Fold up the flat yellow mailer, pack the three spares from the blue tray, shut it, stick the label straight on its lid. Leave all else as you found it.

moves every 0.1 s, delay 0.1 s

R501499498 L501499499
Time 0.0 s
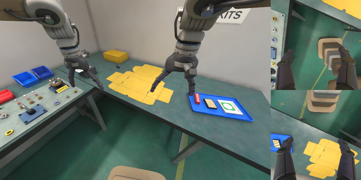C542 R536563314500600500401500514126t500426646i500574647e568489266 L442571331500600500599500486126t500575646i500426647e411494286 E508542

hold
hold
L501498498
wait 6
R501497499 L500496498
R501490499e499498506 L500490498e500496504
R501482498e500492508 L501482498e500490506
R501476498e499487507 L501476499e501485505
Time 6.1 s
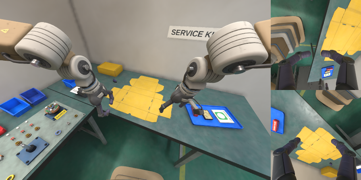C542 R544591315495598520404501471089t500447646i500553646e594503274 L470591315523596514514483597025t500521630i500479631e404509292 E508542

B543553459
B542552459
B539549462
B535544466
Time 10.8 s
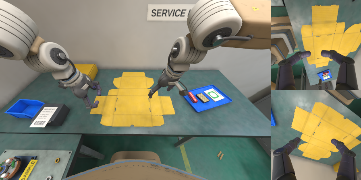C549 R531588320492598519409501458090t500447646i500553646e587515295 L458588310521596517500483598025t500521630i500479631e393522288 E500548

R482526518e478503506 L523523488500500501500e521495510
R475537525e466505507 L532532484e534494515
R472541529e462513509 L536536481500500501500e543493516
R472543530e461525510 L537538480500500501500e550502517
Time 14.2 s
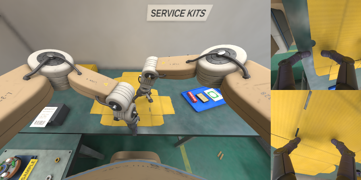C549 R510631341490598519410499457089t500447646i500553647e557539301 L502634298518597515501484599025t500521630i500479631e443542301 E500548

L500501504
Ri500502501 L500500507
L500500508501500500500
L499499508502500500500
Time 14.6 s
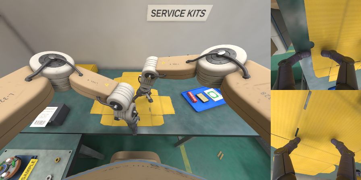C549 R510631342490598519410499457089t500447647i500552647e557539301 L502635300518597515501484599024t500521630i500480630e443543301 E500548

L499498506506500500500
Rt500498500i500503501 L499496504509500500500i500504500
L499495504510500500500i500506500
L499493504510500500500i500508499
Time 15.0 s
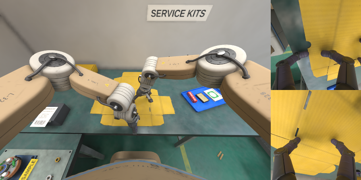C548 R510631342490598519410499457089t500447646i500552647e557539302 L502634301518596523501477597030t500521630i500474632e445542301 E500548

L499490504510500499500i500510498
Ri500503500 L500489505509500499500i500512496
L500488506507500500500i500515495
R501509499t500498500i500504500 L500488507507499500500i500517494
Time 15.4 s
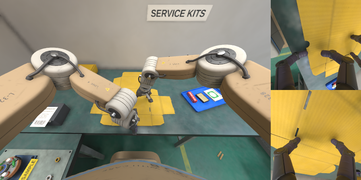C548 R510631342490598519410499457089t500447646i500552647e557539302 L502631302519592533501466594034t500521630i500470634e447540301 E500548

R501509499 L500488508508499500500i500519493e510489497
R501510499 L500487509508500500500i500521492e509489498
L499487509507500500500i500521491e506489498
R501510496500500499500i500505501 L500489504505500500500i500499500
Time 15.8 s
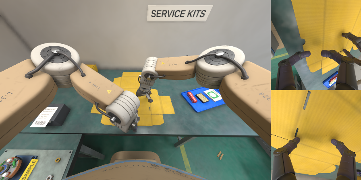C549 R510631342490598519409499458090t500445646i500552646e557539301 L502627304519589542501458591020t500521630i500484629e451536299 E500548

Rt500500499 L500490503505500500500i500492503
L500493502i500490504
Rt500501500 L499495501
L499496499
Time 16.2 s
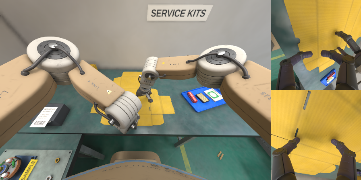C549 R510631342490598519409499458090t500446645i500553646e557539301 L502623306519586547501452588021t500521630i500482629e453533298 E500548

R500510496 L496497490496500500500e498493500
L491499481491500501500e494487500
Rt500501501i500505501 L479511478487498504500e485498504
L471522481485497507500e481509506
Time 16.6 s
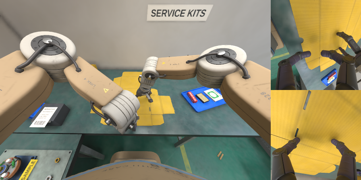C549 R510631342490598520409499458090t500446645i500553646e557539301 L500622302519589542501457590024t500521630i500480630e452530298 E500548

L478518488489498505500
Rt500501501
hold
hold
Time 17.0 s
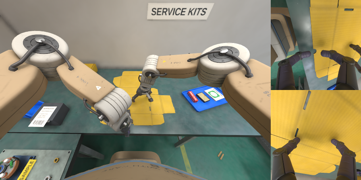C549 R510629342490598519409499458090t500446646i500553646e558538301 L492627297512595529501471596024t500521630i500480630e446531299 E500548

hold
Rt500502501i500506502
L499500500
hold
Ri500506501
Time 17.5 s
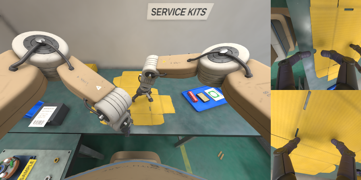C549 R510629342490598520409499458090t500446646i500553647e558538301 L492627297512595529501471596024t500521630i500480630e446531300 E500548

hold
R500510496t500505500i500498500
Rt500510500i500488500
Rt500515500i500480500 L505501501498500499500
Rt500512500i500483500 L514503502495501497500
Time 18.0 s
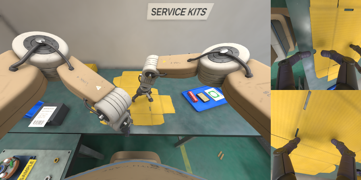C549 R510629342490598520409499458090t500446646i500552646e558538301 L492627297512595528501471596024t500521630i500480630e446531300 E500548

R501510496t500509501i500488501 L520505504492501496500
Rt500504501i500492501 L522506505491501496500
Rt500503501i500495501 L518507504492501496500
Rt500501500i500496501 L510509502
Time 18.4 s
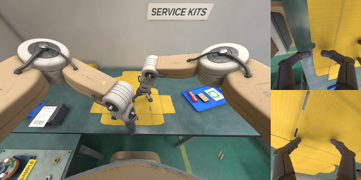C549 R510629342490598520409500458085t500449646i500551646e557538301 L500630299517597517501482598024t500521630i500480630e445535300 E500548

Ri500498501 L502509500
Rt500500501 L500506500
Ri500499501 L500503502
Rt500499500 L500501505501500500500
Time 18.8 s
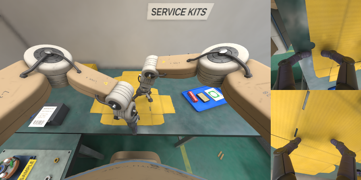C549 R510630342490598520409500458085t500449646i500551646e557538301 L502633299519597515501485599024t500521630i500480630e444538301 E500548

Rt500499500i500500501 L500500508
L500500510502500500500
L500499509504500500500i500501502
R502510497 L500498507508499500500i500505501
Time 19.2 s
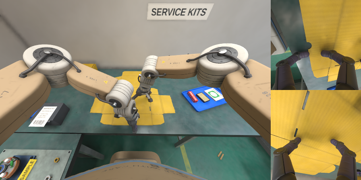C549 R510630342490598520409500458086t500449646i500551646e557538301 L502633302519597516501483599031t500521630i500473631e444538301 E500548

R502511497i500501501 L500496505510499500500i500508501
L500495504511500500500i500510500
L500493505510500500500i500512499
L501491505509500500500i500515497
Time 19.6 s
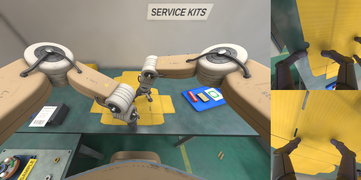C549 R510630342491598520409500458086t500448646i500550645e557538301 L502631303519594529501471596035t500521630i500469634e447537301 E500548

L501489506509500500500i500518495
L501488507508499500500i500520493
L501488508507499500500i500523491
L501488510508499499500i500525490
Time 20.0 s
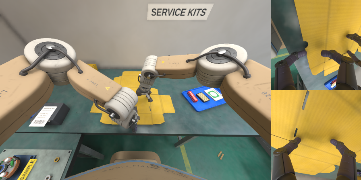C548 R510630342491598520409500458086t500448646i500550645e557538301 L502628304519591536501463593037t500521630i500467635e449534300 E500548

L501488512509499499500i500527488
L501488513508499500500i500529487
L500489513507500500500i500530486
L500492514506500500500i500529487
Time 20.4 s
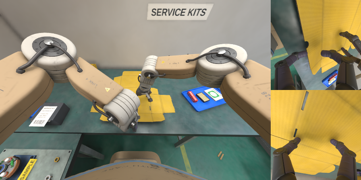C548 R510630343490597520409500458086t500447646i500550645e557538302 L502623305519588543501456590032t500521630i500472631e452531299 E500548

L499495513505499500500i500525490
L498498508i500513498
L497498499499500501500i500505503
L494497487494500501500i500498507e493493501
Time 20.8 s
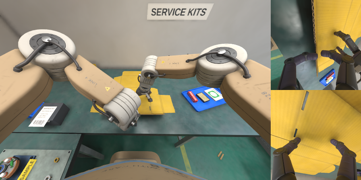C549 R510630342491597520409500458086t500448646i500550645e557538301 L502621307519587546501453588006t500521630i500498619e452529298 E500548

L485504480489499502500i500494507
L473518478485498505500i500486508
L473521484487498506500i500485506
L485511491i500487504
